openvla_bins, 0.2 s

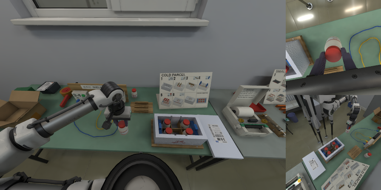R -111 152 503, 0 72 70, -100 -3 4, 39. Base. Camera 660, 0 -72 -70

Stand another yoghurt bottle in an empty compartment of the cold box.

161 118 120 128 128 128 79 128 128 128
